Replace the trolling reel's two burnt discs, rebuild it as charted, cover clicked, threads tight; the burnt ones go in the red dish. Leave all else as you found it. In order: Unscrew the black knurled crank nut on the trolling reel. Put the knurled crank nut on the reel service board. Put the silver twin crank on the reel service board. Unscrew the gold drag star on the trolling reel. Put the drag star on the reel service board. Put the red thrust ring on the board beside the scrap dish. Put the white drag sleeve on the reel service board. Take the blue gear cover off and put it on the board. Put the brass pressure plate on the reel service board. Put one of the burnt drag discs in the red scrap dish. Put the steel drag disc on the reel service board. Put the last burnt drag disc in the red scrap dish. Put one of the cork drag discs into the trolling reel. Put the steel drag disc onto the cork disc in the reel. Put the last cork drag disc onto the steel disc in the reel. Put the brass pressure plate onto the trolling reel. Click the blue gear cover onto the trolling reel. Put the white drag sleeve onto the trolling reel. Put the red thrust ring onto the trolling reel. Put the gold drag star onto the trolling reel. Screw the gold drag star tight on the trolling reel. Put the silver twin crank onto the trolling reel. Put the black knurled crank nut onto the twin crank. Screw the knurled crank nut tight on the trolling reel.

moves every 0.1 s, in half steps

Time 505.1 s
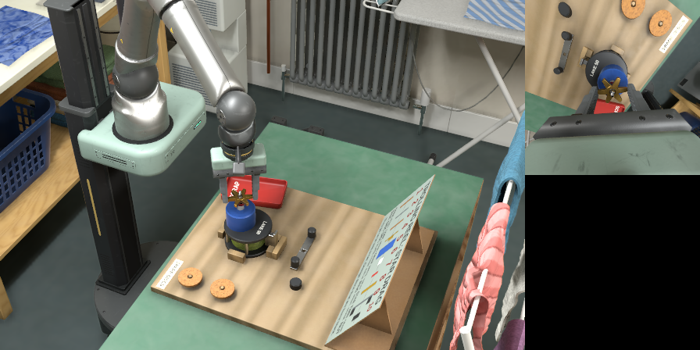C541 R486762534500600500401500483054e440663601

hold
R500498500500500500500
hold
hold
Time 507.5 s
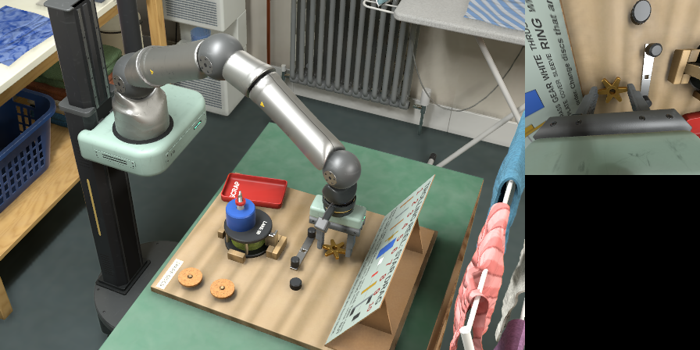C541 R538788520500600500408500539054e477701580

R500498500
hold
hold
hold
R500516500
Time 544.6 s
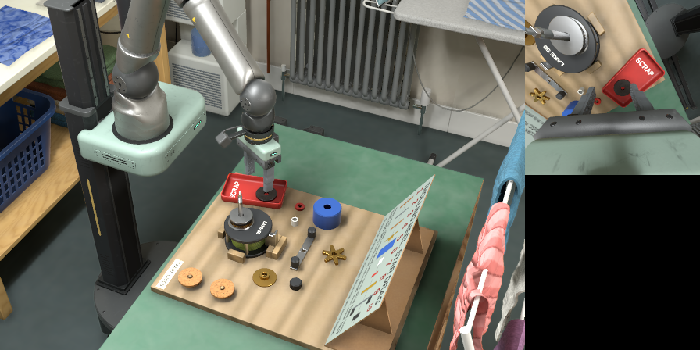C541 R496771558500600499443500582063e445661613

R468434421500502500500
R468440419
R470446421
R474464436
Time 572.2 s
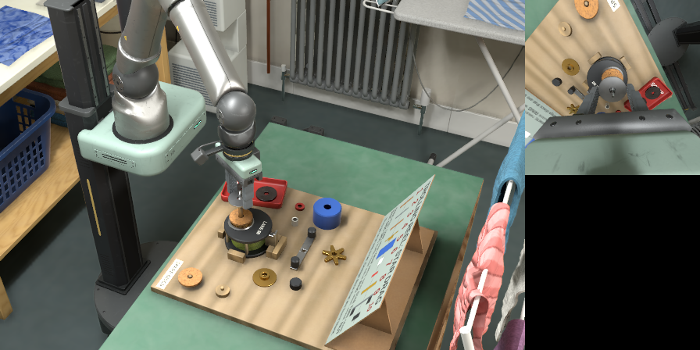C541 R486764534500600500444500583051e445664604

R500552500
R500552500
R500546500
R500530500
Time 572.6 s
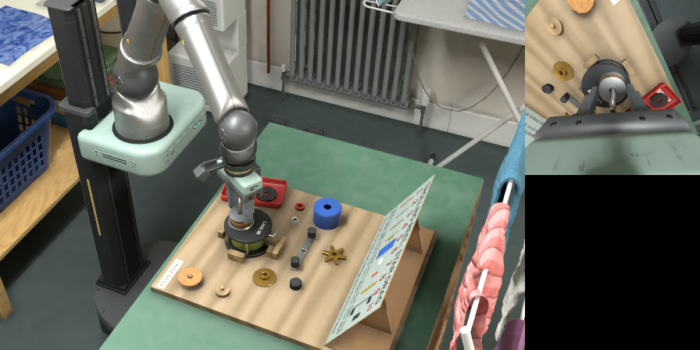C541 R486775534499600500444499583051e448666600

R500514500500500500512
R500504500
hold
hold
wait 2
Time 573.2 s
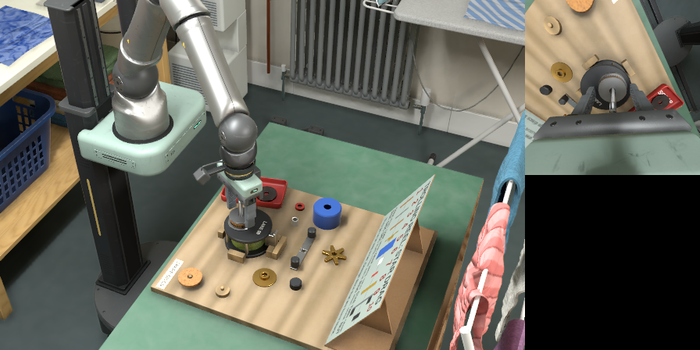C541 R486776534500600500444500583063e449667599

R498486498
R495474493
R479480475
R462496455
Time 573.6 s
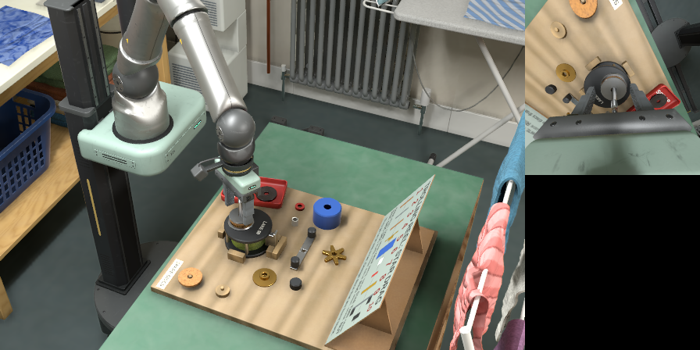C541 R484772532500600500444500583063e447666599

R445514440
R440524434
R438530431e498526453
R439534429
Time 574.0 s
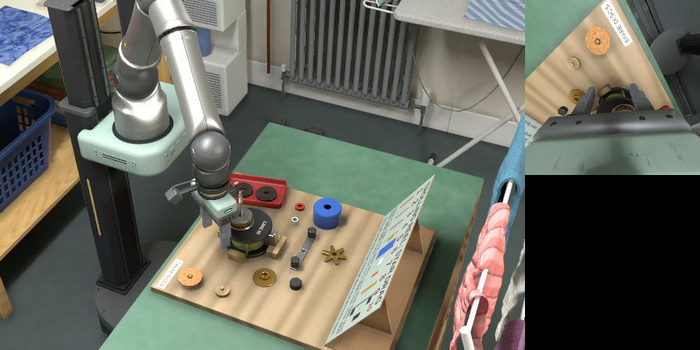C541 R472776517500600501444499583063e446671590

R442536434
R445538438
R460534454
R475526473
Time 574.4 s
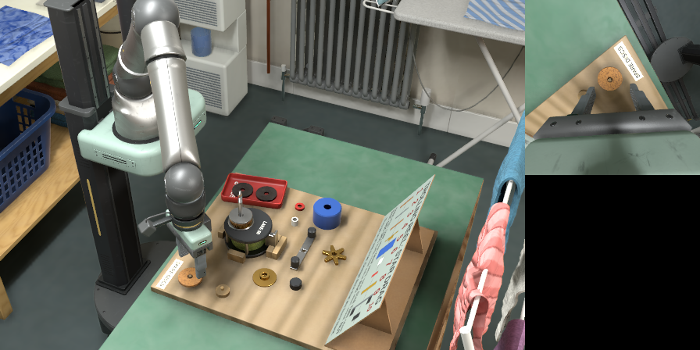C541 R460784504500600501444499583063e444678579

R490514487
hold
hold
hold
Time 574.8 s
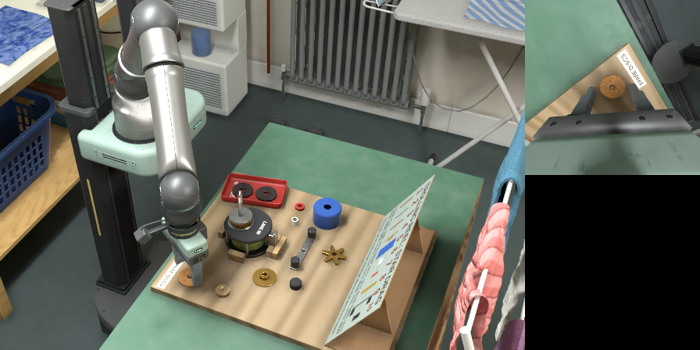C541 R459786503500600500444499583063e444679577

hold
R504516502
R506530503
R504526502
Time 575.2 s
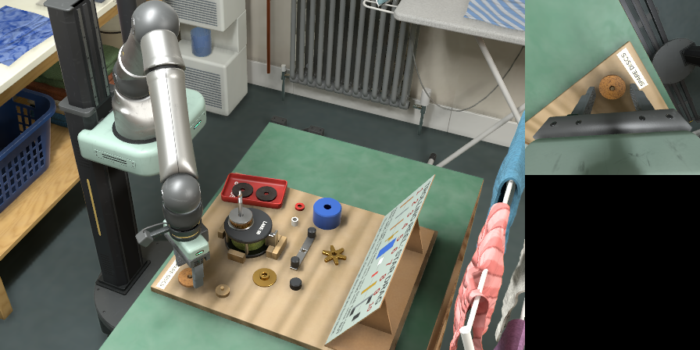C541 R459789503500600500444499583063e444680576

R500512500
R500504500
hold
hold
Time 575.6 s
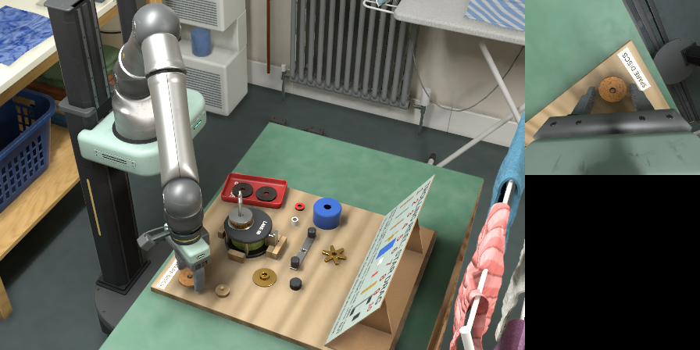C541 R460791503500600500444499583063e445681576

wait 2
R500500500498500498484
hold
R500500500500500500500
R500500500
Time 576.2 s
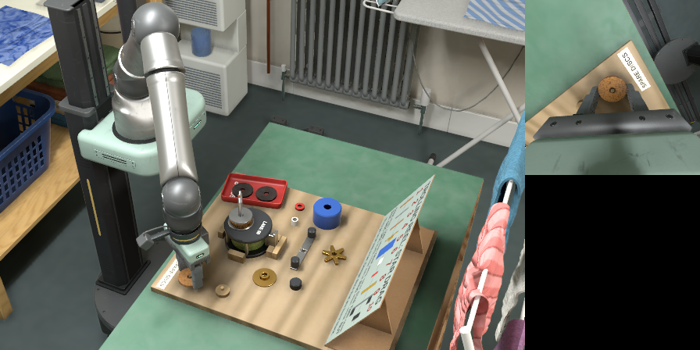C541 R460791503500600500444500583051e444681576

R500490500
R500470500
R505446505
R512426516
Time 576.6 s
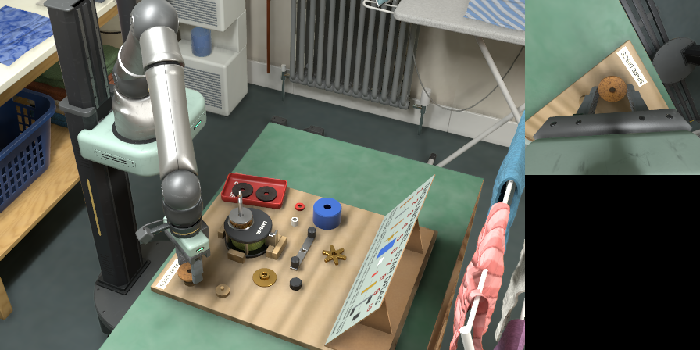C541 R460785503500600500444500583051e443678579

R522420529
R533422539
R542430548
R547436555
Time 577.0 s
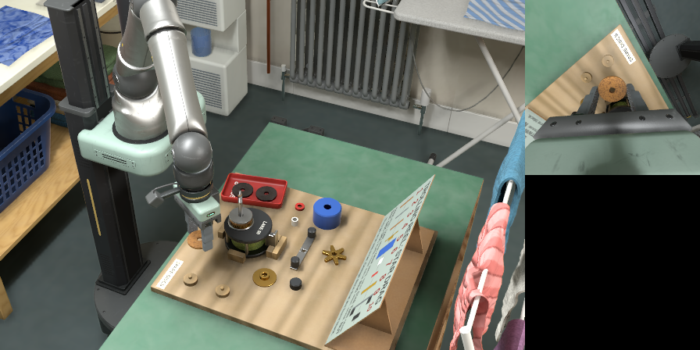C541 R467768512500600499444501583051e443670590

R549442557
R553448559
R557456562
R556466564
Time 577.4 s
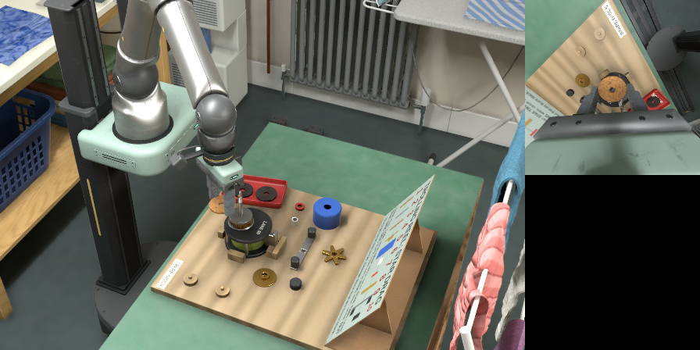C541 R479756525500600500444501583051e442664601

R547480555
R533496539
R519504523
hold
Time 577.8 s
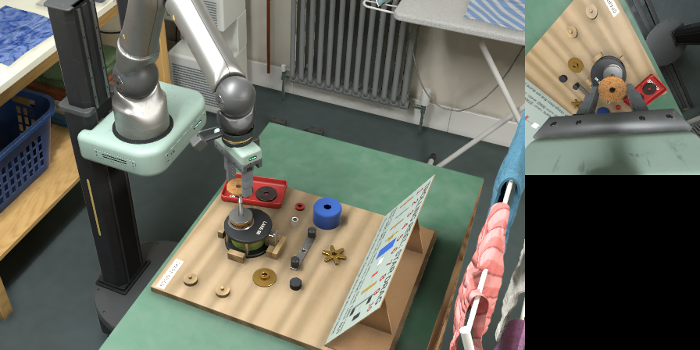C541 R486754534500600500444500583051e443662606

hold
hold
hold
hold
R500512500
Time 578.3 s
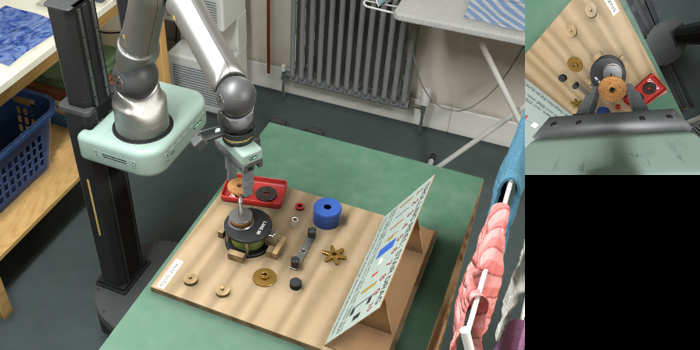C541 R486754534500600500444500583051e443662606

R500522500
R502524500
R500524500
R500526500
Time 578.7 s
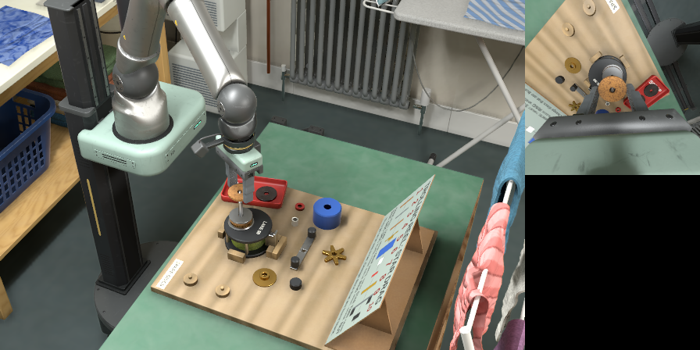C541 R486759534500600500444500583051e444663605

R500528500
R500538500
R500548500
R500552498e520514486
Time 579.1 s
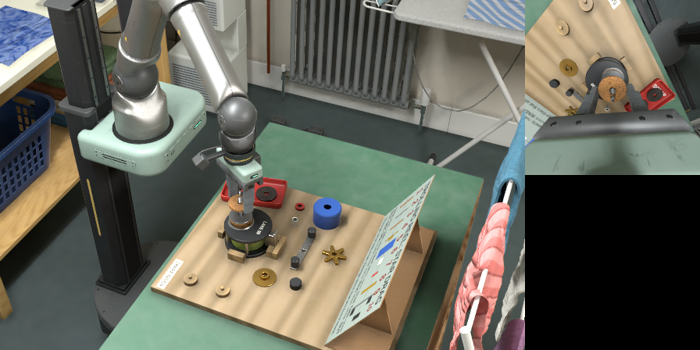C541 R487767534500600500444500583051e446665602

R500546500
R500528500
R500512500500500500512
R500504500
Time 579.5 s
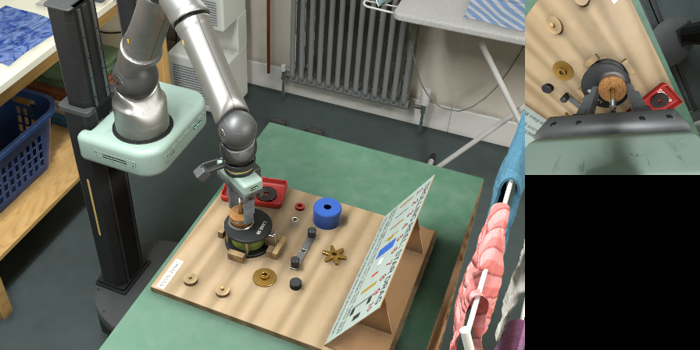C541 R486774534500600500444500583056e449667600

hold
hold
hold
hold
R500476500
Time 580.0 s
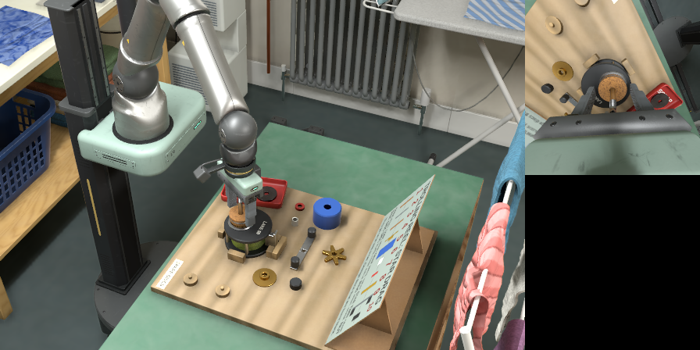C541 R486774534500600500444500583063e449667600

R500452500
R500432500
R500420498
R503422490
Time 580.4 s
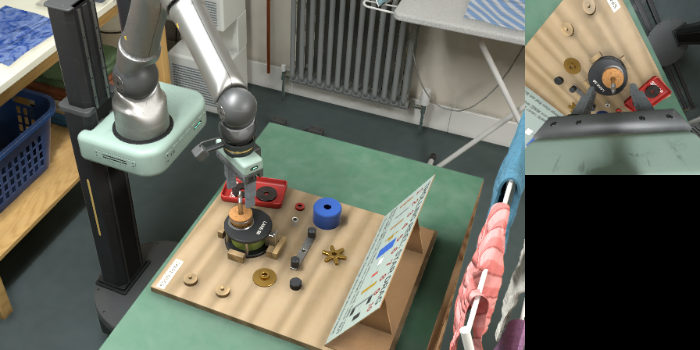C541 R487758534500600500444500583063e445663605

R509434475500500500469
R523472449
R532510425
R537544420
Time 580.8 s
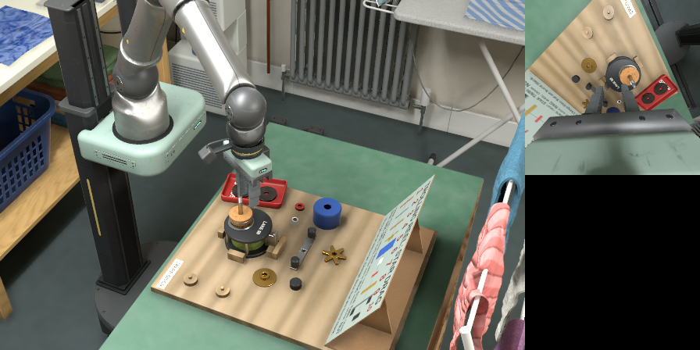C541 R492754521500600500444500583032e448667599

R532562425
R529578435
R525588445
R518594458
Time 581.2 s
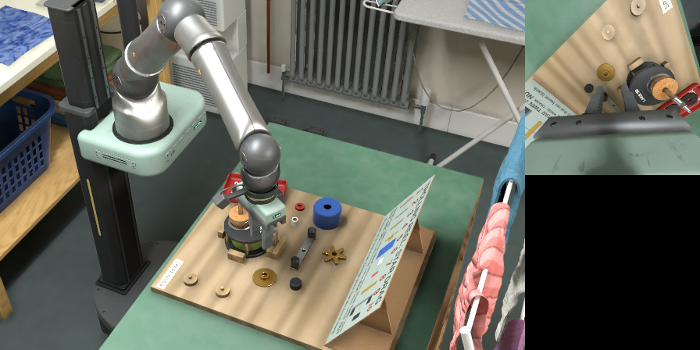C541 R498772508500600500444500583032e457680584

R512594471
R506576483
R503554492
R500526500
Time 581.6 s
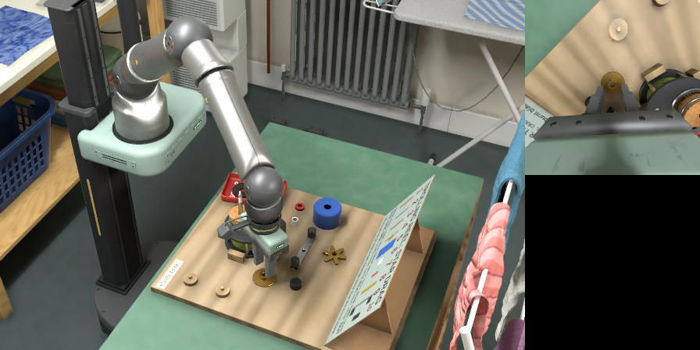C541 R499787505500600500444500583032e461689577

R500508502
hold
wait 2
R500508500
R500518500
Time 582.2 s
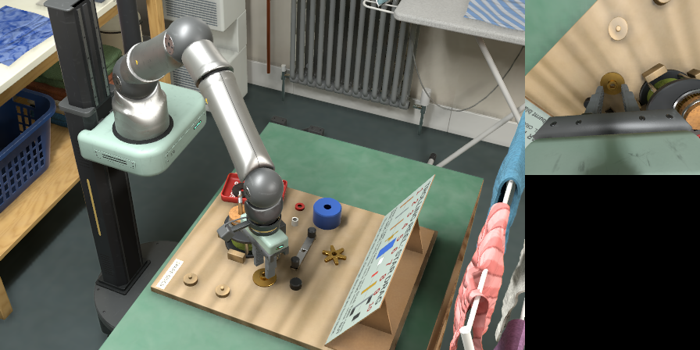C541 R499788505500600500444500583032e461689577

R500522500
R500522500
R500516500
R500508500
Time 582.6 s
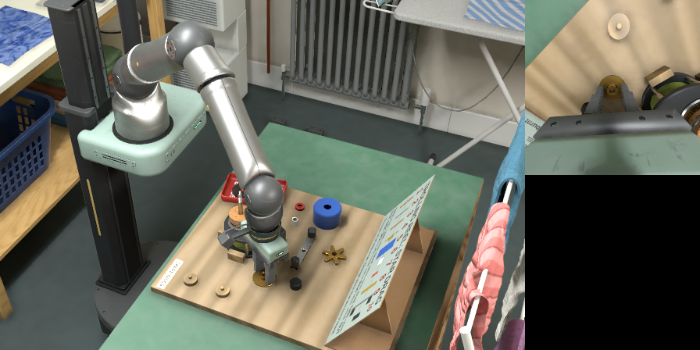C541 R499792505500600500444500583032e462691576

R500504500
R500502500
hold
hold
hold
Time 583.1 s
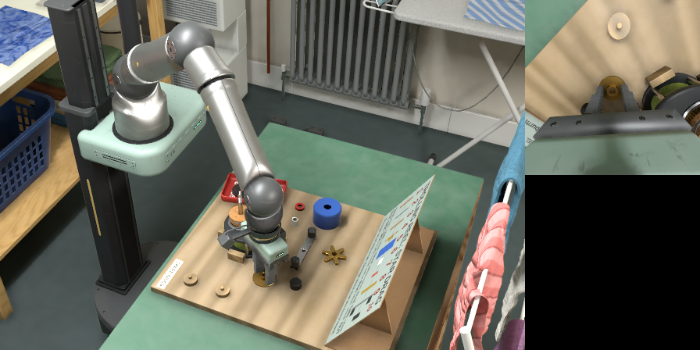C541 R499793505500600500444500583032e462691575

R500500500500500500485
hold
hold
hold
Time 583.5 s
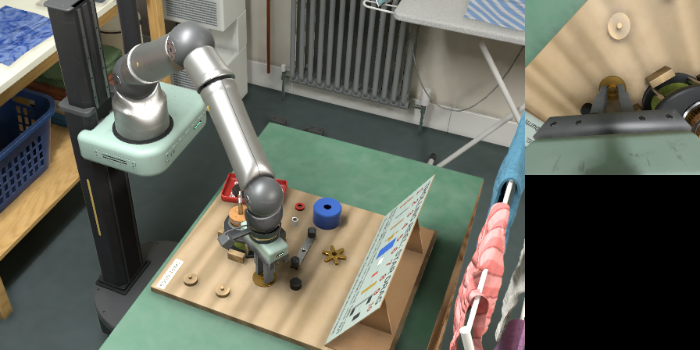C541 R499793505500600500444500583019e462691575

R500486500
R500464500
R497436506e495472524
R494412513
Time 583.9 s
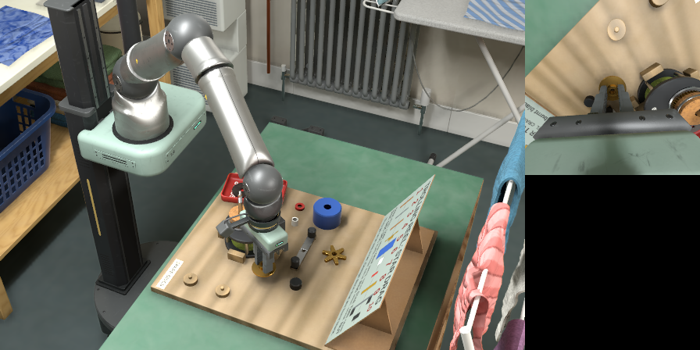C541 R499782506500600500444500583019e461688578

R490402527
R483404540
R477412553
R471420565
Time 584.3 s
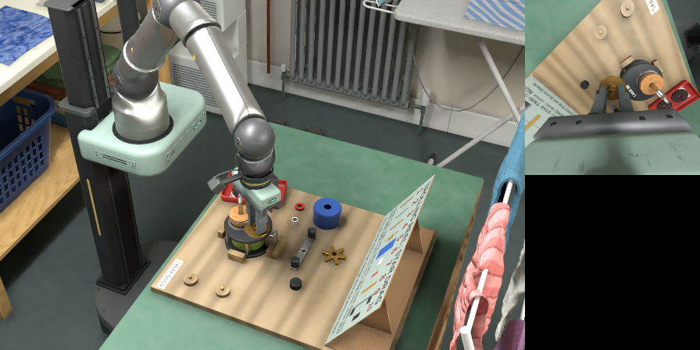C541 R495762516500600500444501583019e455675589

R466432572
R465446580
R468466573
R477492553
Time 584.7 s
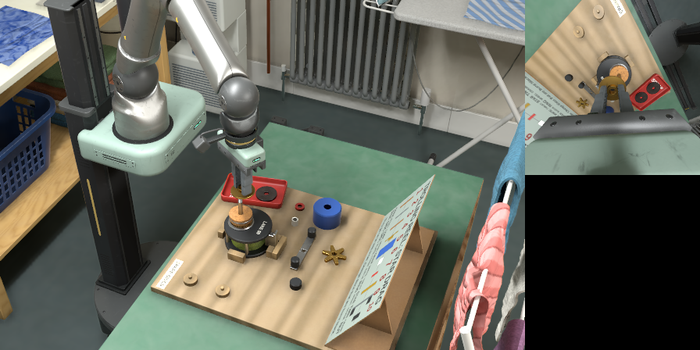C541 R487752531501600499444501583019e445664604

R486506530
hold
hold
hold
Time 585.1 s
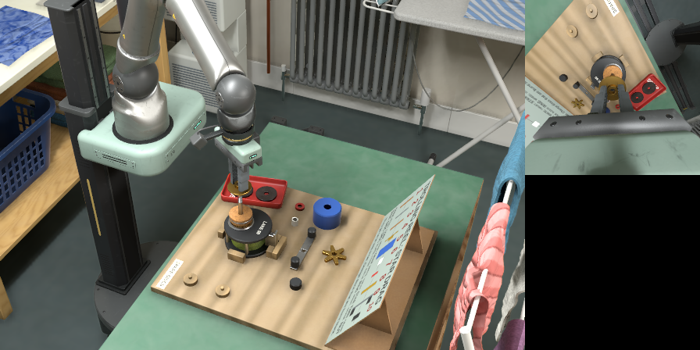C541 R486753534500600500444500583019e443662607

hold
R500500500
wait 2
R500510500
R500520500
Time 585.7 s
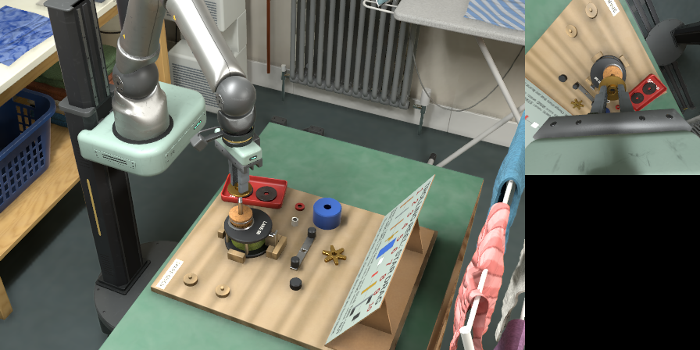C541 R486754534500600500444500583019e443662607

R500524500
R500522500
R500522502
R500524500
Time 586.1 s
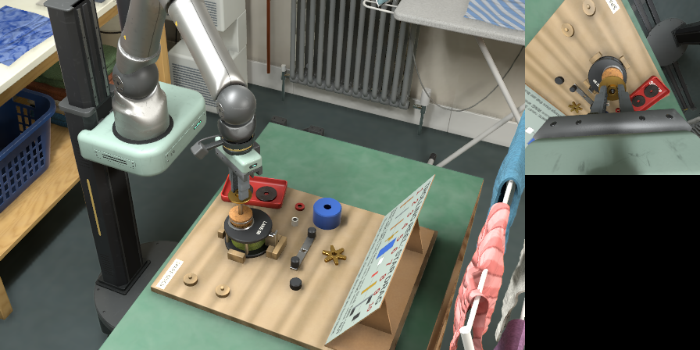C541 R486760534500600500444500583019e444663605

R500534500
R500544500
R500546500
R500542500
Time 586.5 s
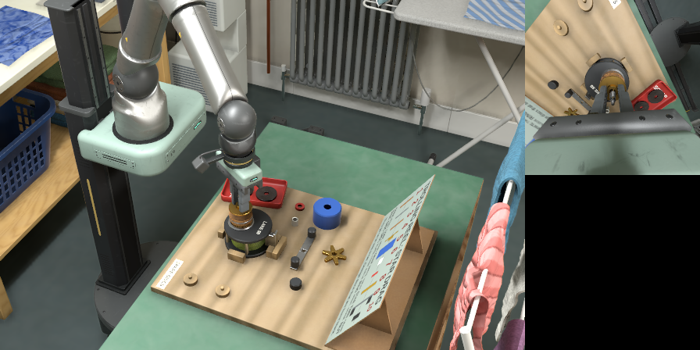C541 R486769534500600500444500583019e446665602

R500528500
R500512500500500500513
R500504500
hold
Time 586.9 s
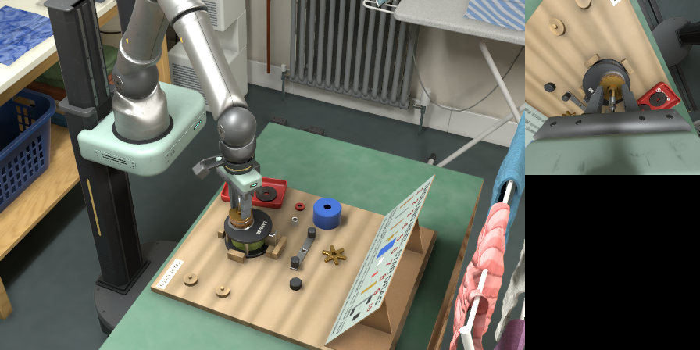C541 R486772534500600500444500583032e448666601

R500500500
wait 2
R500476500
R500452500
R502434500
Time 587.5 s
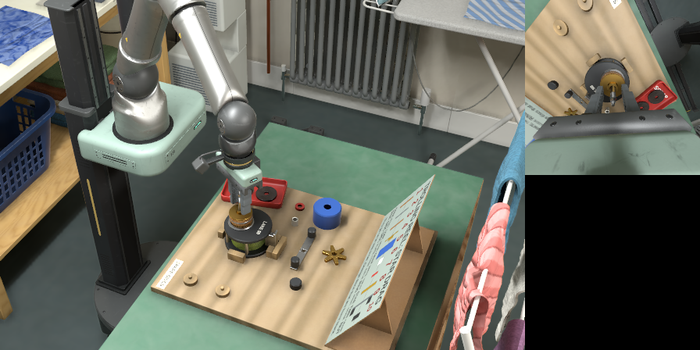C541 R486767534500600500444500583032e446665603

R510430503500500502540
R535446511500500500540
R564472518500500500533
R583500525
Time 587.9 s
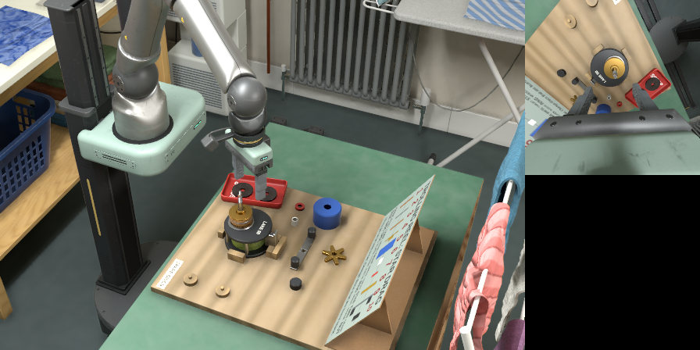C541 R494755536500600500444500583077e446663606

R593520528
R595534529
R593540528
R589544528
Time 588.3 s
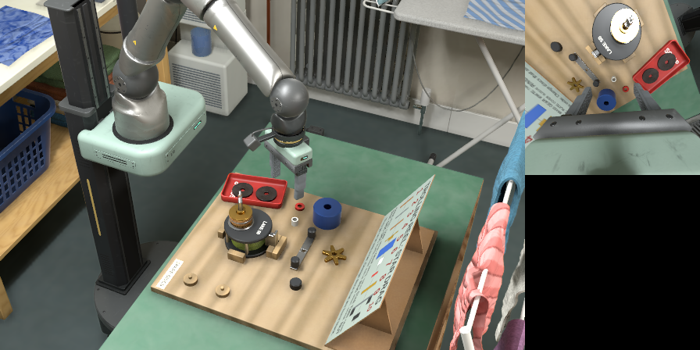C541 R514762543499600500444500583077e457669604

R587550527
R581556525e561540494
R572560521
R551552515
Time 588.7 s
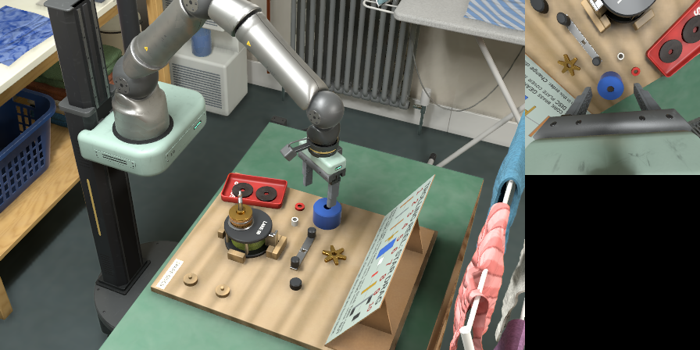C541 R533774548499600500444500583077e470678602

R525540507
R510520503
R504506501
hold
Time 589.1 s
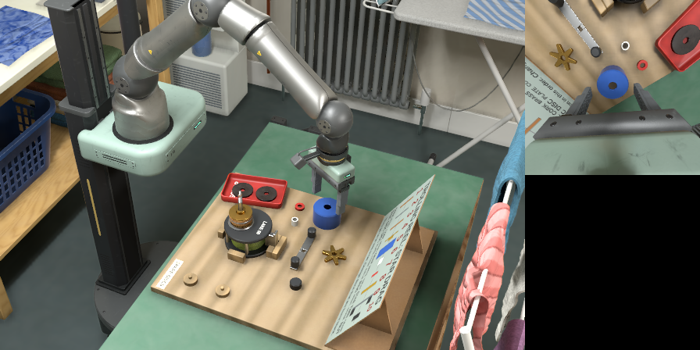C541 R536779549500600500444500583077e473681601

hold
hold
R500516500
R500534500
R500542500502500500500
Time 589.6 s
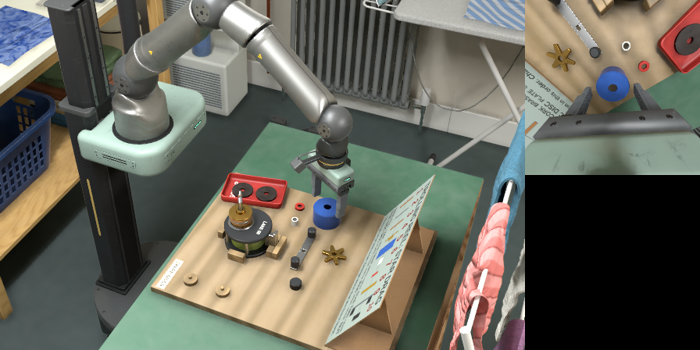C541 R536783549500600500444500583077e474682600

R500538500
R500528500
R500514500
hold
